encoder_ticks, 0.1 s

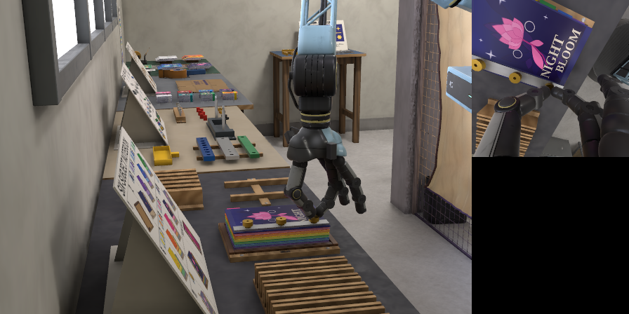R joints -4 53 43 113 -58 39 -128, 533 367 88, -1 0 -100, -85 -53 0, 0, tips 0 -12 173, 30 96 176, 0 11 175, -30 94 176. Torso joints 589. Camera 562 1594 526, 11 -96 -26, -99 -10 -2
1999,2646,2536,3333,1391,2494,596,0,0,-12,173,30,96,176,0,11,175,-30,94,176,589

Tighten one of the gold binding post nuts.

1957,2621,2478,3332,1447,2455,836,0,0,0,167,30,95,177,0,-12,163,-30,94,176,588
